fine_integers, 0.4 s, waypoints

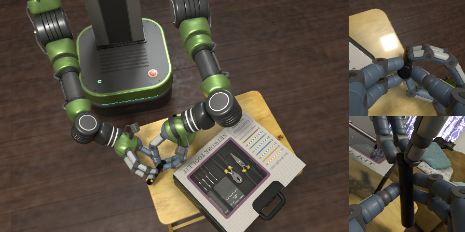R 797 59 706, 81 59 0, 47 -64 61, 12, tips 0 -15 145, 12 14 145, -12 13 145. L 787 85 745, 33 -44 -83, -40 -87 30, 8, tips 0 13 144, 12 -12 146, -12 -12 146. Camera 1073 53 1573, -45 10 -89, 19 98 1
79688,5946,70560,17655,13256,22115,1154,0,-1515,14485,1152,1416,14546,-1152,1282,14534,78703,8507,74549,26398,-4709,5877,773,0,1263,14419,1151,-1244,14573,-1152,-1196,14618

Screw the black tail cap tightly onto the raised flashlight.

79690,5878,70794,17673,13166,22250,0,0,1282,12997,1152,-824,13452,-1151,-983,13373,78613,8458,74413,22678,-17553,8217,0,0,113,13967,1151,-271,14193,-1152,-132,14219
